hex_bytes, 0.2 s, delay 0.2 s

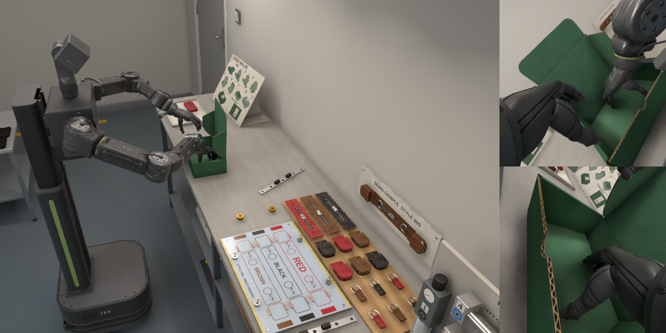R -204 1114 1714, 2 100 2, 45 -3 89, 81, tips 13 -10 103, 18 89 104, 3 91 105, -11 90 102, -24 88 86. L -276 984 1798, 26 97 -2, -96 26 9, 68, tips 12 -1 105, 18 -78 106, 4 -84 105, -10 -78 102, -23 -79 90. Base. Camera 1947, 0 55 83, 100 -1 0

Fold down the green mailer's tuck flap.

8008008008008008001C580081D80C80080080080080080080080080080080080084D7A970B99382383B0CB7FF80F8007F47E08008007D77FF7FF7E68017F87EC7F7800800800
